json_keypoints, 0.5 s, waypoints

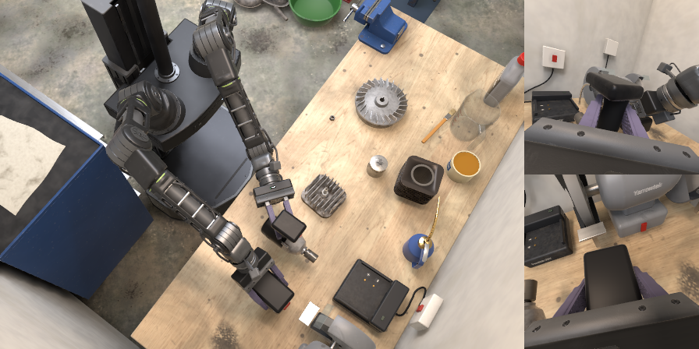R 726 -430 89, 64 -7 -76, -11 -99 0, 76. L 665 -284 182, 79 -62 -1, -62 -79 0, 34. Camera 810 -630 1525, -21 31 -93, 82 58 1
{"right": {"points": [649.0, -421.6, 180.8, 731.5, -382.5, 89.3, 720.6, -477.8, 89.0]}, "left": {"points": [571.0, -209.8, 182.5, 648.4, -305.3, 181.7, 681.9, -262.9, 181.7]}}

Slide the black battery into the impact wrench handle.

{"right": {"points": [639.6, -384.2, 300.4, 720.5, -347.7, 208.9, 713.1, -433.3, 208.6]}, "left": {"points": [576.0, -209.7, 184.1, 664.1, -291.9, 183.8, 676.4, -276.2, 183.8]}}
